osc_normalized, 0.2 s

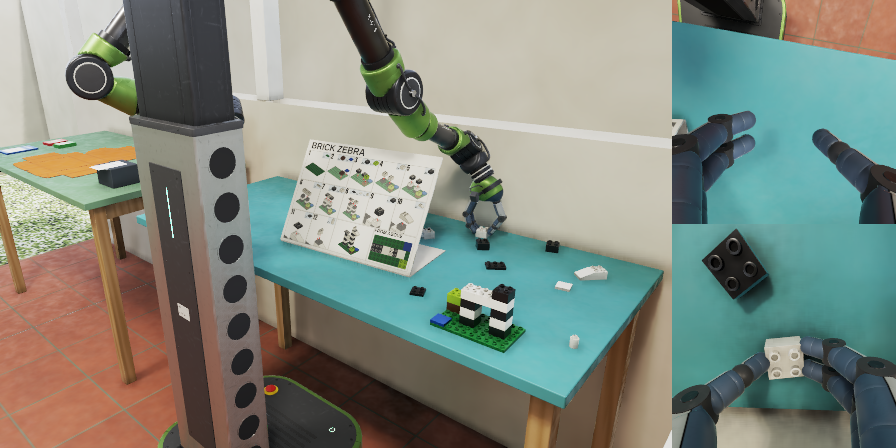R 590 -324 25, 0 0 -100, -15 99 0, 25, tips 0 -20 144, 12 22 146, -12 21 146. L 132 270 137, -1 0 -100, -8 100 0, 50, tips 0 34 145, 12 -33 146, -12 -33 146. Base. Camera -718 -1000 581, 68 65 -35, 68 -73 -2

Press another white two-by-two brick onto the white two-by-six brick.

[-0.037, -0.020, 0.119, 0.000, 0.001, -0.070, 0.84, 0.000, 0.000, 0.000, 0.000, 0.000, 0.000, 0.000, 0.000, 0.000, 0.000, 0.000, 0.000, 0.000, 0.000, 0.000, 0.21, 0.000, 0.000, 0.000, 0.000, 0.000, 0.000, 0.000, 0.000, 0.000, 0.000, 0.000, 0.000]
